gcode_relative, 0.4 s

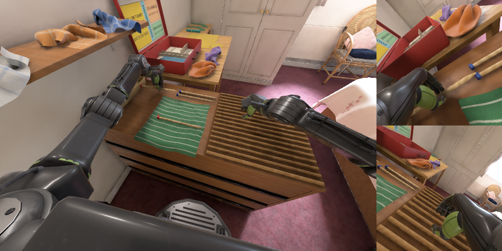R 550 -147 779, 25 17 -95, 97 0 25, 30, tips 15 24 124, 21 69 125, 4 69 125, -13 70 122, -27 72 109. L 726 326 732, 3 -5 -100, -100 5 -3, 7, tips 15 -33 125, 21 -55 126, 4 -56 125, -13 -55 121, -28 -51 110. Base. Head 12 50. Camera 98 16 1175, 63 13 -77, 21 -98 0

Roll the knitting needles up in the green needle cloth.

T1 G91 G1 X0.0 Y0.0 Z0.0 A0.0 B0.0 C0.0 S30.2
T2 G91 G1 X-22.6 Y-17.9 Z12.4 A0.0 B0.0 C0.0 S0.0
